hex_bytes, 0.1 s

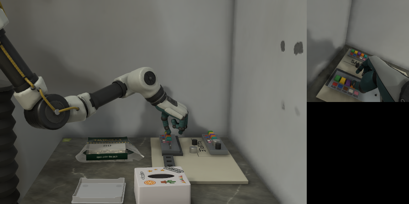R 75 351 1276, 0 95 31, 100 0 -1, 12, tips 15 28 125, 15 66 126, 6 43 74, -10 40 66, -21 39 60. Camera 411, 0 19 98, 100 -1 0

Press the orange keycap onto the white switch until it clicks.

7EC7F5832800800800E07800800800800800800800800800800800800800800800
